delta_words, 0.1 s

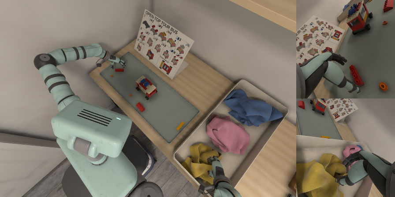R 266 762 -41, 0 100 0, 30 0 95, 38, tips 13 14 105, 20 65 105, 5 65 105. L -256 844 614, 0 100 0, -99 0 -12, 73, tips 13 4 105, 20 -82 105, 6 -82 106. Base. Camera 897, -4 92 39, 100 4 0

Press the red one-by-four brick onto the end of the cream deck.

R right 0 close 1t500499500i500500500m500500500 L down 2 away 1 tipaway 1 cw 7 close 1t500500500i500500500m500500500
